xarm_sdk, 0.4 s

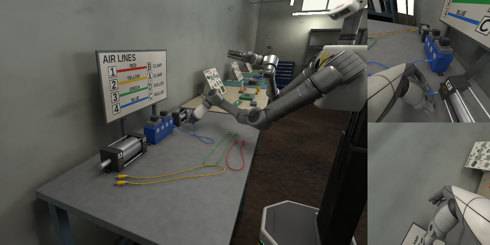R 589 -163 457, 74 65 17, 66 -75 3, 104, tips 9 -10 133, 25 112 135, 7 113 135, -11 113 131. L 799 92 44, 67 -17 -72, 1 -97 24, 1, tips 18 -38 123, 19 -61 124, 7 -49 67, -11 -47 60. Base. Camera 308 1232 490, 39 -86 -35, -91 -42 1
right.set_servo_cartesian([589.4, -162.9, 456.7, 10.1, -79.9, -148.8])
right.set_gripper_position(850)
right.move_thumb(8.8, -9.9, 133.1)
right.move_index(24.9, 112.3, 134.9)
right.move_middle(6.5, 112.7, 135.3)
right.move_ring(-11.4, 113.1, 131.3)
left.set_servo_cartesian([799.0, 91.9, 44.4, 161.5, -40.7, 12.6])
left.set_gripper_position(6)
left.move_thumb(17.6, -38.1, 122.6)
left.move_index(19.5, -61.3, 123.6)
left.move_middle(7.1, -48.8, 67.3)
left.move_ring(-10.8, -46.6, 59.7)
base.move(0.0, 0.0, 0.0)

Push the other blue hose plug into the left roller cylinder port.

right.set_servo_cartesian([590.0, -163.4, 456.3, 10.5, -80.1, -149.2])
right.move_index(24.9, 112.2, 134.9)
right.move_ring(-11.4, 113.0, 131.4)
left.set_servo_cartesian([800.5, 92.9, 42.8, 161.6, -40.7, 12.4])
left.set_gripper_position(0)
left.move_thumb(19.6, -51.2, 116.6)
left.move_index(21.5, -49.3, 116.6)
left.move_middle(7.1, -49.4, 67.0)
left.move_ring(-10.8, -47.3, 60.0)
base.move(0.1, 0.0, 0.0)
